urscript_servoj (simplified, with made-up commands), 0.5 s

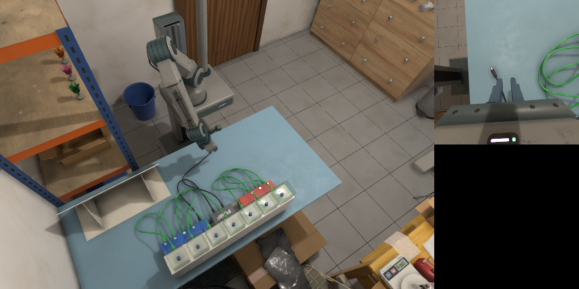R joints 57 31 38 130 6 33 -117, 406 -67 99, 1 40 -92, 100 -1 1, 17. Torso joints 509. Base. Camera 1020 -444 1266, -45 29 -84, 52 85 2
servoj([1.0007, 0.5434, 0.6687, 2.2672, 0.1125, 0.5843, -2.0387])
rq_move(215)
set_torso([0.509])
set_base([0.000, 0.000, 0.0000])

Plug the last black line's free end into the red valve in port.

servoj([0.9148, 0.6440, 0.6382, 2.3315, -0.0837, 0.5378, -2.1689])
set_base([0.000, 0.000, -0.0001])
